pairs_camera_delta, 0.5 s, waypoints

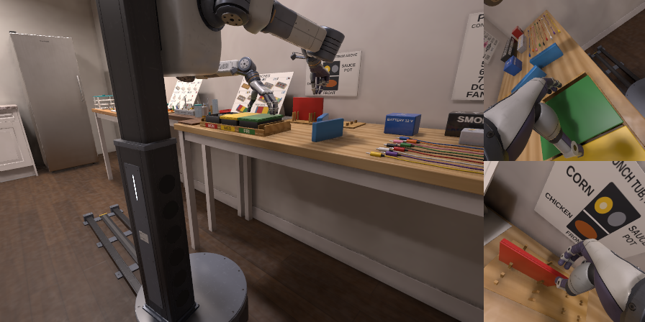R 379 -355 1254, 3 95 30, 70 -23 67, 22, tips 15 28 124, 24 65 126, 6 65 125, -10 40 67, -22 39 60. L 82 -219 1100, -3 96 27, -70 -21 68, 96, tips 15 21 117, 21 -116 119, 4 -115 120, -12 -116 116, -28 -106 101. Base. Camera 1069, -4 -95 -30

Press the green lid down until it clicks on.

R: position x=+0 y=+0 z=+0 grip=-1 thumb thumb_x=+0 thumb_y=+0 thumb_z=+0 index index_x=+0 index_y=+0 index_z=+0 middle middle_x=+0 middle_y=+0 middle_z=+0 ring ring_x=+0 ring_y=+0 ring_z=-1 little little_x=+1 little_y=+0 little_z=-1 | L: position x=-2 y=-1 z=-3 rotation rx=-0.4 ry=+0.3 rz=-1.6 thumb thumb_x=+0 thumb_y=-7 thumb_z=+5 index index_x=+0 index_y=+10 index_z=+5 middle middle_x=+0 middle_y=+6 middle_z=+4 ring ring_x=+0 ring_y=+9 ring_z=+4 little little_x=+0 little_y=+3 little_z=+2 | base forward=+0 left=+0 turn_left=+0.0
